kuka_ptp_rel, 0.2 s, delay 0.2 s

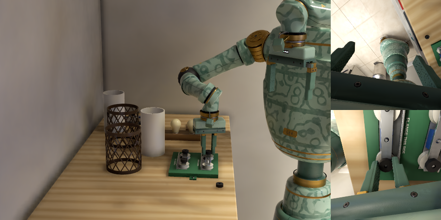R joints 56 46 -72 119 -155 114 151, 371 -189 947, 0 0 -100, 86 -51 0, 24. L joints 126 36 -107 75 157 -123 80, 517 253 1279, 0 0 -100, 0 -100 0, 110. Torso joints 413. Base. Camera 1572 1026 1593, -61 -74 -28, -77 63 0

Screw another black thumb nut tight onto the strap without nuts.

R: PTP_REL {A1 4.00, A2 0.66, A3 -4.63, A4 -0.05, A5 3.61, A6 -3.61, A7 -19.09}
R: GRIP(39.0)
L: PTP_REL {A1 -0.03, A2 0.08, A3 0.01, A4 0.00, A5 -0.03, A6 0.00, A7 -0.07}
